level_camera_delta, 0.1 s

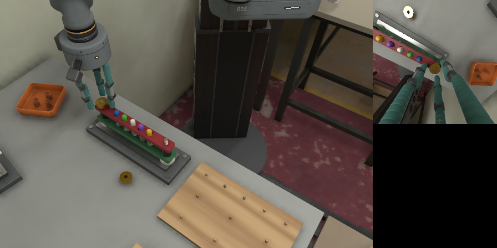R -218 624 598, 0 100 0, -80 0 -60, 45. Base. Camera 737, 0 77 64, 100 0 0

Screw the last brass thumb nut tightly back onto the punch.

R502484494500490500500 B500500500
